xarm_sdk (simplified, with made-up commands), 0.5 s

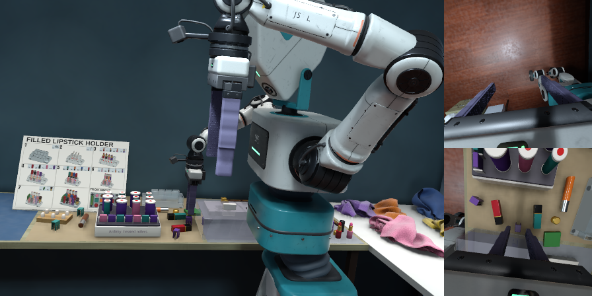R 264 -499 842, 1 0 -100, 7 -100 0, 42. L 306 398 1242, 0 0 -100, 0 -100 0, 128. Base. Camera 410 1096 1390, -15 -97 -18, -99 14 9
right.set_servo_cartesian([263.5, -498.6, 842.3, -179.9, -0.5, 3.9])
right.set_gripper_position(282)
left.set_servo_cartesian([305.8, 397.6, 1241.5, 180.0, -0.1, 0.1])
left.set_gripper_position(850)
base.move(0.0, 0.0, 0.0)

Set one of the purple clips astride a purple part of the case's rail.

right.set_servo_cartesian([264.0, -498.7, 818.0, -179.8, 0.0, 4.9])
right.set_gripper_position(16)
